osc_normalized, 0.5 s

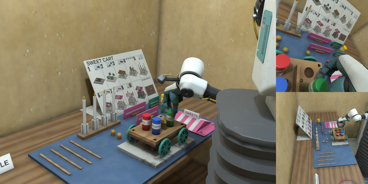R 285 -350 156, 0 -2 -100, 50 -86 1, 25, tips 15 25 124, 24 65 126, 6 66 125, -10 42 56, -22 42 51. Base. Camera 219 711 617, 17 -92 -34, -98 -20 3

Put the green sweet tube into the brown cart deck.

[0.005, -0.005, 0.000, 0.000, 0.000, 0.000, 0.79, 0.000, 0.000, 0.000, 0.000, 0.000, 0.000, 0.000, 0.000, 0.000, 0.000, 0.000, 0.000, 0.000, 0.000, 0.000, 0.000, 0.000, 0.000]
